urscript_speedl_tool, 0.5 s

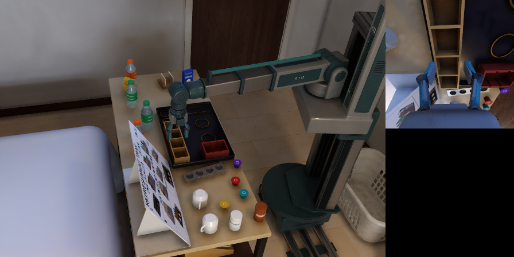R -22 1145 1271, 0 100 0, 97 0 25, 62. Base. Camera 1225, 2 66 75, 100 -4 0

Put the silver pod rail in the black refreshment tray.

speedl(in_tool([-0.196, 0.079, 0.008, 0.00, 0.01, -0.17]), a=5)
rq_move(172)
set_base([0.000, 0.000, 0.000])
